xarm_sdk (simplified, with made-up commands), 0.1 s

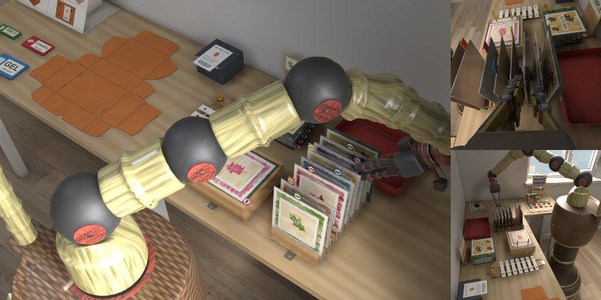R 615 -276 970, -6 71 -71, 100 -2 -10, 14. Base. Camera -253 -620 2075, 49 45 -75, 61 -79 -8
arm.set_servo_cartesian([614.8, -276.1, 969.9, -172.1, -44.5, 83.5])
arm.set_gripper_position(89)
base.move(0.0, 0.0, 0.0)

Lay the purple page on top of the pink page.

arm.set_servo_cartesian([614.3, -265.7, 959.0, -172.2, -44.4, 83.5])
